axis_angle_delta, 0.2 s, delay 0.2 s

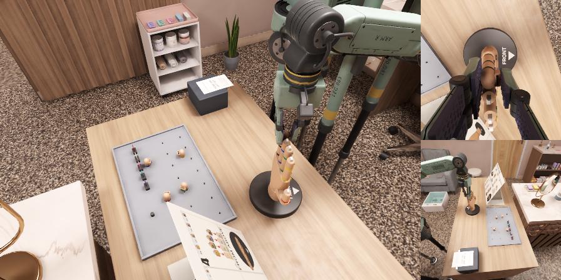R 474 292 209, 0 0 -100, -86 52 0, 20. Base. Camera 815 594 658, -30 -61 -74, -88 47 -3

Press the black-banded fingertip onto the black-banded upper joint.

position: -0.1 0.0 0.0; rotation: 0.34 0.90 -0.29 0.1; gripper: 3.5
base: 0.0 0.0 0.0
